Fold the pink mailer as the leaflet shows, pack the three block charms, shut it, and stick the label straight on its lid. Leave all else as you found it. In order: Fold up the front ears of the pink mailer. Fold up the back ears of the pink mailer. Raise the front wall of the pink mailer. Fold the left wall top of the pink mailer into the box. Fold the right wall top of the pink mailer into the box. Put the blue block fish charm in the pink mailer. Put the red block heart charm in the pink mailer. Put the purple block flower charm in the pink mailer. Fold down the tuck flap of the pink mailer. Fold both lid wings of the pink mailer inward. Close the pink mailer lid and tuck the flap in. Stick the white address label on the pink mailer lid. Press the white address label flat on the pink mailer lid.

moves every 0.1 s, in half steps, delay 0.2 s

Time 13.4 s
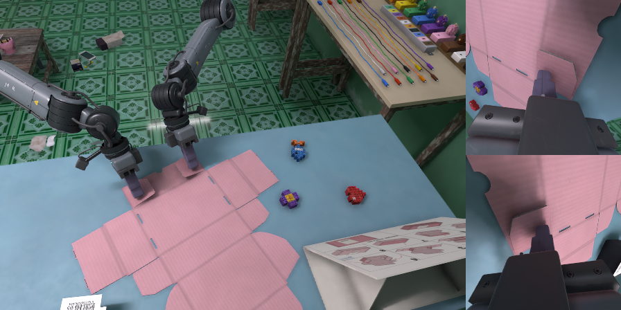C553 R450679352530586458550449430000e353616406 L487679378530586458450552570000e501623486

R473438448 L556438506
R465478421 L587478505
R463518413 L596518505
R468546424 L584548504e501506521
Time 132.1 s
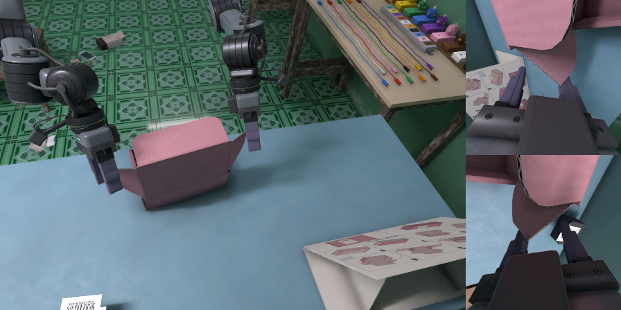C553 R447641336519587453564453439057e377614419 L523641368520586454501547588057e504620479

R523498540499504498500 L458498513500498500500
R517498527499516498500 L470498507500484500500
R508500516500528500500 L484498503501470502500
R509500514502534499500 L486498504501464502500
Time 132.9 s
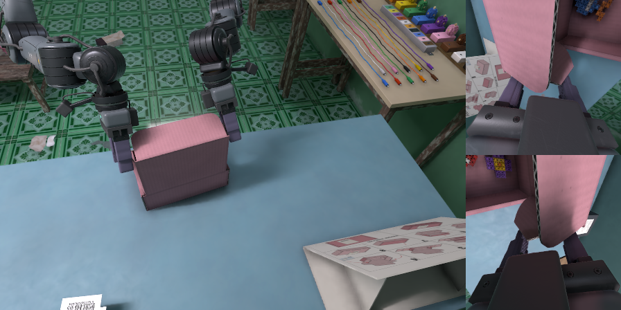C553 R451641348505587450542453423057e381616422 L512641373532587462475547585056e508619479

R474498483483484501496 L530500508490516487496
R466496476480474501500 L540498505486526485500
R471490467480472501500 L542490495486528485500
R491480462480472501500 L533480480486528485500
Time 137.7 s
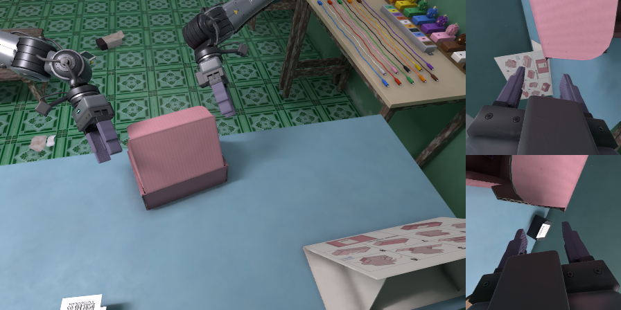C553 R441641351544554428560423480060e330585405 L512631384536556426514575564060e542604500

R493594532509490496500 L425472482512486521500
R511588537508488494496 L415484479511486519500
R523572535508488494500 L408496475509486520500
R528552531508488494496 L408504470510486522500
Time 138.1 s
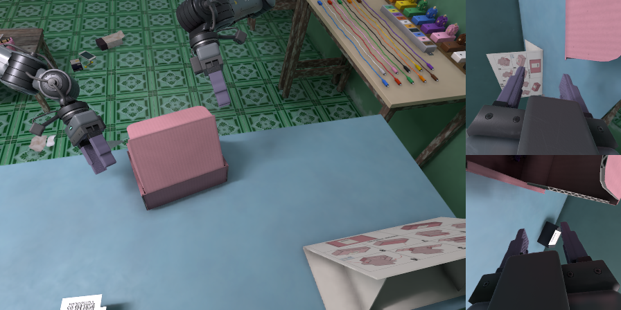C553 R438658355552557436559422479052e329590409 L502624381534567434496571570060e524616490

R518530520 L410508465510486522500
R505508506502498499496 L414512463510486522500
R500500500 L427514468512486521500
R500500500502500499496 L443512474509486520500
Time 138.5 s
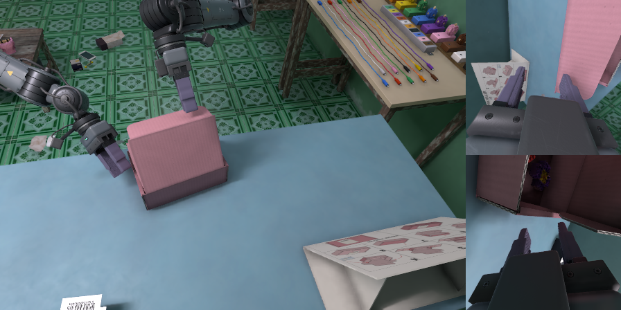C553 R442667360558557442558421480044e332594410 L482625374529577443477563574060e507617476

R500500500 L469506486506492513500
R500500500500500500496 L491502495
L500502500
hold
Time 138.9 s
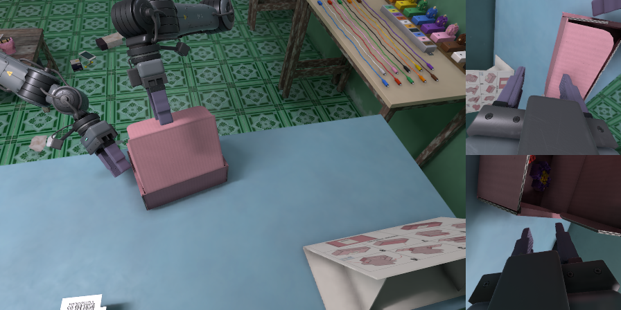C553 R442667360558558443558421479036e332594410 L472627369523584450464555575060e498616471

hold
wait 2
R500498500
hold
hold
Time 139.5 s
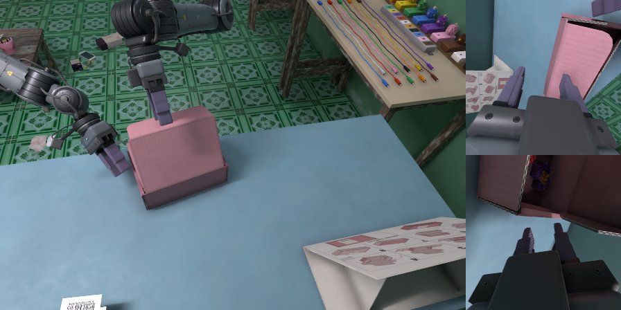C553 R442667360558558443558421479036e332593410 L472627369523584450464555576060e498616471

hold
R501506520 L496514511
R500514538 L490528520
R500528533 L489534528
R501534511 L491534522
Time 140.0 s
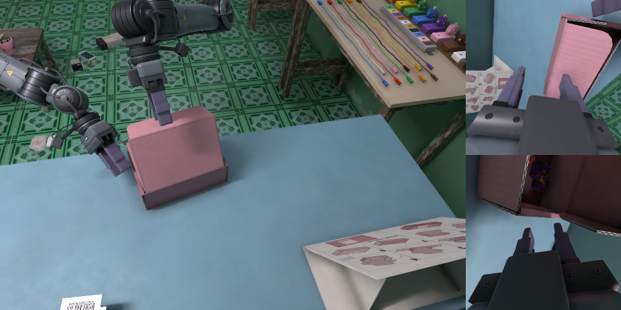C553 R442668362558557442558421479036e331595411 L471629371523584450464555575060e499617473

R500526500 L496536506503500501500
L502540495
R495524504 L504542494508500503500
L505542496512500506500
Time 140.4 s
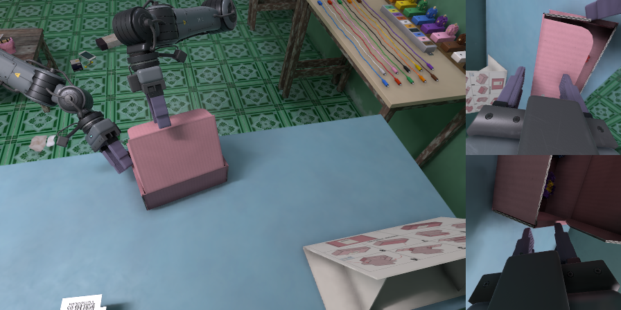C553 R443670365560555442555419480037e332597412 L470637374523584451464554576060e500619476

L499542503515500508500
L497544512517500507500
L494548516513500505500
L494552516508500503500
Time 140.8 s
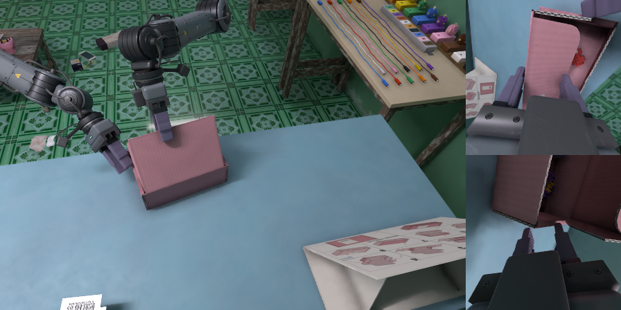C553 R443670365560555442555419480037e332597412 L470646373519589459461545581060e493621476

L496548511509500505500
L499544507512500506500
L499536507509500505500
L499528507
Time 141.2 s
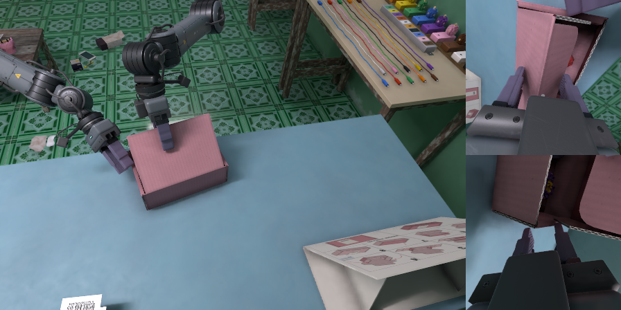C553 R443670365560554442555419480037e332597412 L469656375516593466460537584060e490622478

L498522510
L498516514
L497510512
hold
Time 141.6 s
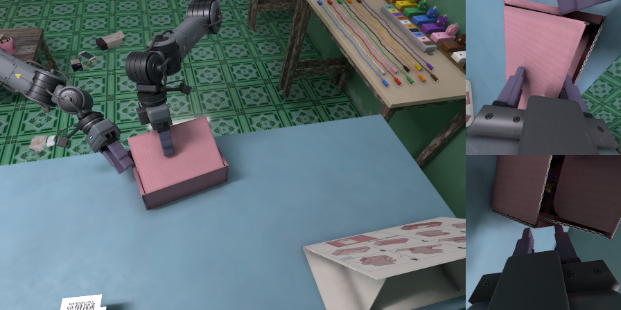C553 R443670365560555442555419480037e332597412 L468661376514594468460535585060e489623479

hold
L493510519503500501533
L490518529505500502500
L491522527503500501500
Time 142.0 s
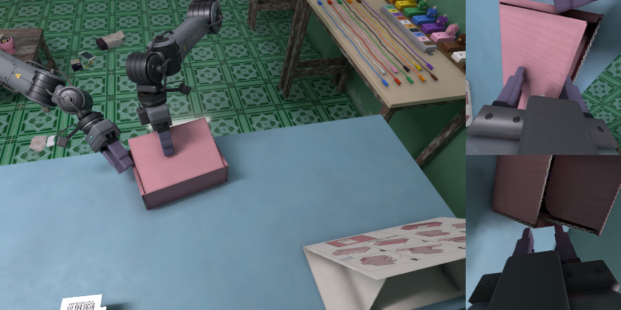C553 R443670365560555442555419480037e332597412 L468661377514594468460535585060e489623480

L494522516499500498500
L496526511496500497500
R493520503 L496538511495500498500
R484496499503506501500 L492552520496500495500e514506515
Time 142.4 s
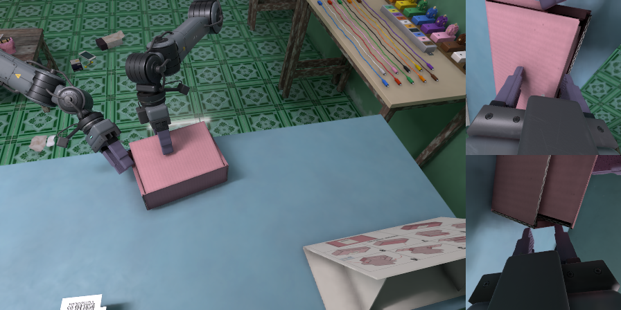C553 R443670365560555442555419480037e332597412 L467664380515593468460536585078e491624482

R472464493503512492500 L489564528496500495500
R469434477503520483500 L491572522
R506520508500496504500 L497498495497500499500
hold
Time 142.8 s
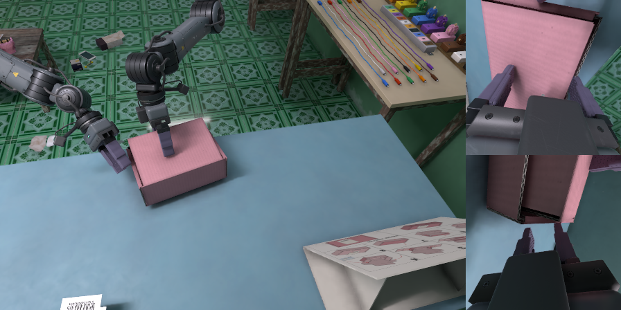C553 R441667364560553440551417477036e330595412 L466664382515593467460536585092e491625483

hold
L501500497
hold
hold
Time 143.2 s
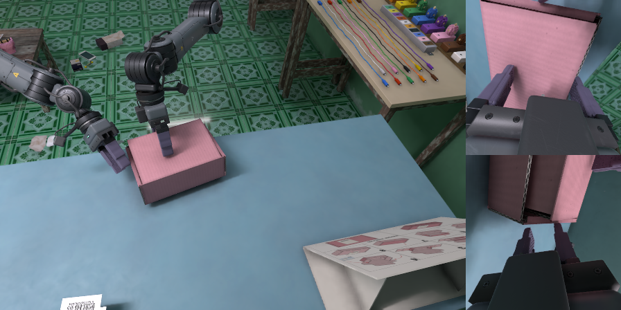C553 R441669365559554441553418478036e331597413 L466664381514594468460535585093e490625483

R502500504500498500500
hold
hold
R497500499 L503502492503500501500
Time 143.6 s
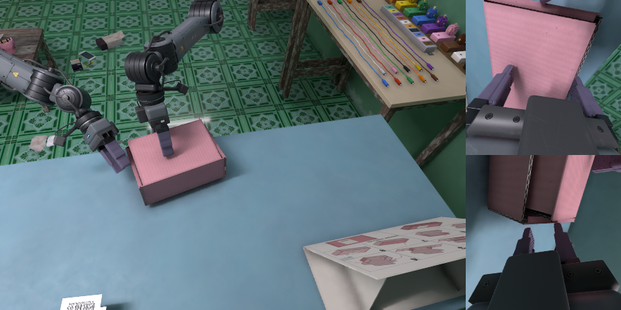C553 R441669365560554441553418478036e331596413 L466664381515593467460536584093e490625483

R492496497 L505504487508500503500
R491490495 L506504484512500503500
R496490497 L505502487513500505500
R499494498 L505500491517500507500
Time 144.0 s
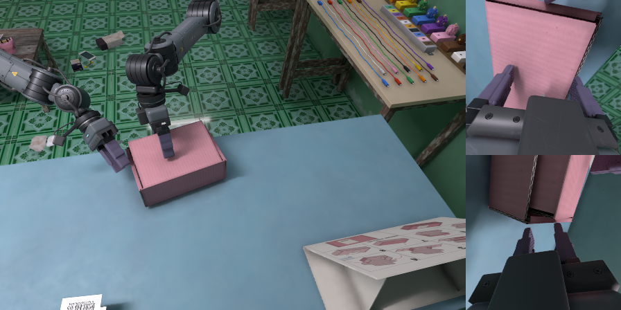C553 R440668364560554441553418479036e329595413 L467665379513595472459531586093e486623480

L505496496520500508500
L501496497513500505500
R500500500
hold
